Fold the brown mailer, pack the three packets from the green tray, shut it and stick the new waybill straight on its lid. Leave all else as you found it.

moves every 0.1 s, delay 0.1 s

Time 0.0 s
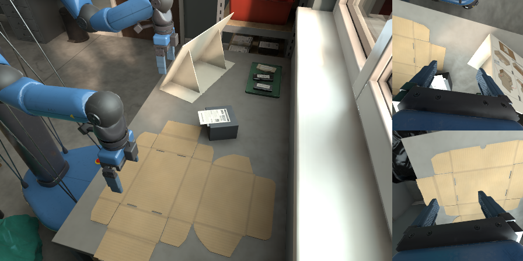C545 R451645355500600500522500598094e378593386 L471628467500600500522500598094e400595494

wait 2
B500498500
B501497500
B502495499
B502494499
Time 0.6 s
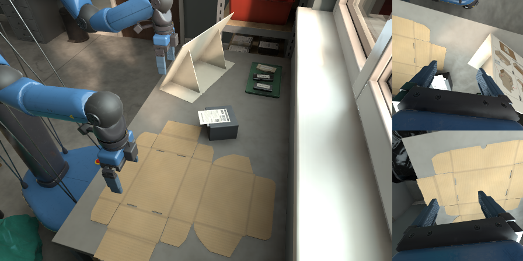C545 R451645354500600500522500598094e378593385 L471628466500600500522500598094e400595493

B502492499
B502492499
B503491499
B503491499
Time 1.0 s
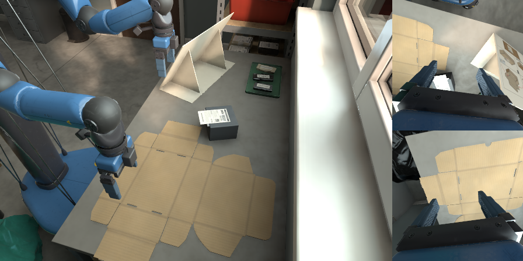C545 R451645349500600500523500597094e378593381 L471628461500600500522500597094e400595488

B503490499
R500500500 L500500500 B502491499
B502491499
B502492499
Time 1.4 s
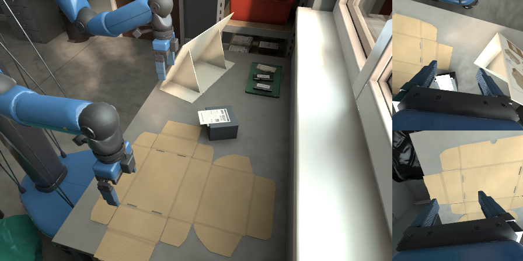C545 R451645344500600500523500597094e378593376 L472628456500600500523500597094e401595484

B502493499
B502494499
B502495499
B501497500
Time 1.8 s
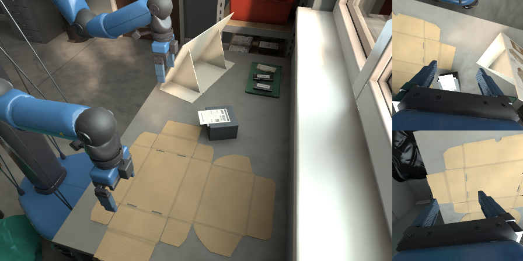C545 R451645341500600500523500597094e378593374 L472628453500600500523500597094e401595481

B500498500
hold
hold
hold
